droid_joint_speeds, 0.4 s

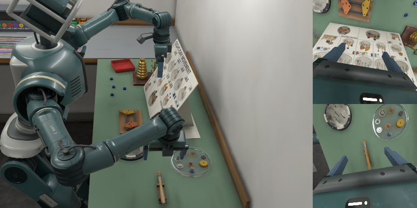R joints 88 69 -80 100 -71 89 -60, 441 -304 139, -2 35 -94, 100 4 0, 110. L joints 113 38 -93 98 109 -98 61, 448 152 226, 0 0 -100, 0 100 0, 110. Torso joints 333. Base. Camera 329 -1206 935, 7 83 -55, 100 -5 5

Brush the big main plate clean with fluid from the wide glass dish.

[-0.35, 0.10, -0.01, -0.10, 0.26, -0.40, -0.37, 0.48, -0.02, 0.38, 0.08, 0.29, -0.03, -0.09, -0.57, 0.48, 0.000, 0.000, 0.000, 0.000]
